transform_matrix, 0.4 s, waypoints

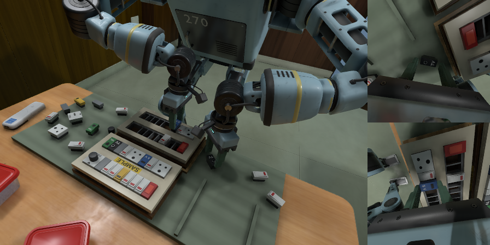R 382 31 88, 0 0 -100, 100 0 0, 42. L 434 192 61, 0 0 -100, -66 -75 0, 52. Base. Camera 869 272 519, -72 -31 -62, -47 88 9
right matrix: -0.002 1.000 0.001 0.382 1.000 0.002 -0.004 0.031 -0.004 0.001 -1.000 0.088; gripper: 0.042
left matrix: 0.752 -0.659 -0.002 0.434 -0.659 -0.752 -0.004 0.192 0.001 0.004 -1.000 0.061; gripper: 0.052
base: 0.000 0.000 0.000

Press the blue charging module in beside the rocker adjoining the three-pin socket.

right matrix: 0.004 1.000 0.000 0.382 1.000 -0.004 -0.002 0.031 -0.002 0.000 -1.000 0.071; gripper: 0.031
